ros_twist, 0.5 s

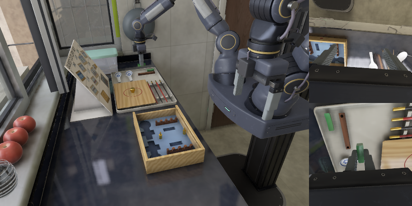R 453 -470 103, 0 -1 -100, 0 100 -1, 15. L 311 347 276, 0 0 -100, 0 100 0, 110. Base. Camera 640 733 557, -18 -84 -52, -97 23 -4

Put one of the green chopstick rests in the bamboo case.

right_twist: {linear: {x: -0.003, y: 0.281, z: 0.002}, angular: {x: 0.00, y: 0.00, z: 0.00}}
right_gripper: {position: 0.000}
left_twist: {linear: {x: 0.000, y: 0.001, z: 0.000}, angular: {x: 0.00, y: 0.00, z: 0.00}}
left_gripper: {position: 0.110}
cmd_vel: {linear: {x: 0.000, y: 0.000}, angular: {z: 0.000}}
